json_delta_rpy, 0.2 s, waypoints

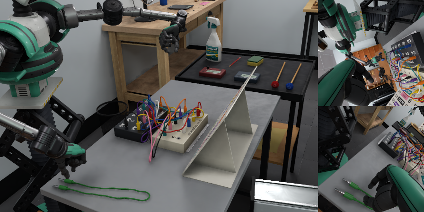R 215 -377 872, -6 1 -100, 33 94 -1, 9, tips 15 30 125, 15 63 125, 6 44 74, -10 40 66, -22 40 60. L 562 202 1075, 26 -86 -43, 95 30 -1, 8, tips 15 -30 124, 15 -63 125, 6 -43 74, -10 -40 66, -22 -39 59. Base. Camera 580 -1249 1550, -6 89 -46, 100 3 -7

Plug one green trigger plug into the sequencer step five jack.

{"right": {"position": {"x": -2.4, "y": -2.1, "z": -2.4}, "rotation": {"roll": -0.2, "pitch": 0.2, "yaw": 0.1}, "thumb": {"thumb_x": 0.3, "thumb_y": -0.3, "thumb_z": -0.8}, "index": {"index_x": 0.0, "index_y": -0.5, "index_z": -0.1}, "middle": {"middle_x": -0.1, "middle_y": -0.6, "middle_z": 0.0}, "ring": {"ring_x": 0.0, "ring_y": 0.0, "ring_z": 0.1}, "little": {"little_x": 0.2, "little_y": 0.0, "little_z": 0.0}}, "left": {"position": {"x": 0.3, "y": 0.3, "z": -0.2}, "thumb": {"thumb_x": -0.3, "thumb_y": 0.5, "thumb_z": 0.5}, "index": {"index_x": 0.0, "index_y": 0.2, "index_z": 0.5}, "middle": {"middle_x": -0.1, "middle_y": -0.1, "middle_z": -0.1}, "ring": {"ring_x": -0.1, "ring_y": 0.1, "ring_z": -0.6}, "little": {"little_x": 0.5, "little_y": -0.8, "little_z": -0.6}}, "base": {"forward": 0.1, "left": 0.0, "turn_left": 0.0}}
